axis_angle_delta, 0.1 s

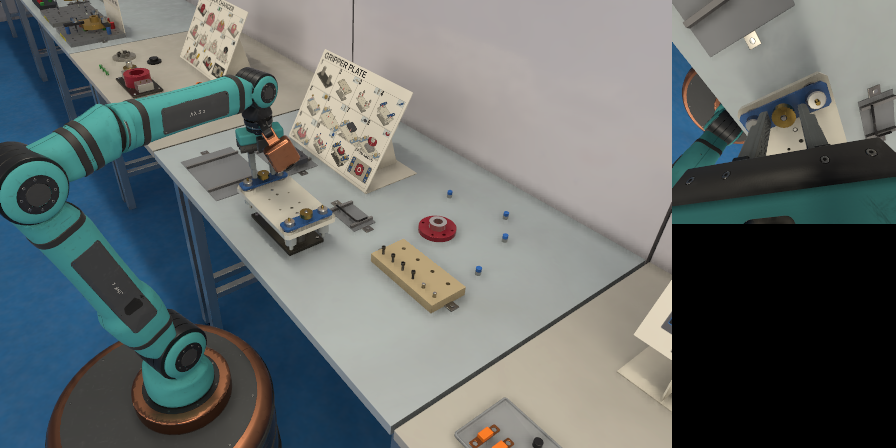R 379 180 971, 0 0 -100, 100 1 0, 38. Base. Camera 110 -1021 1700, 29 75 -59, 93 -37 -1

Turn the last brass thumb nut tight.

position: 0.0 0.0 0.0; rotation: 0.00 0.00 1.00 36.5
base: 0.0 0.0 0.0
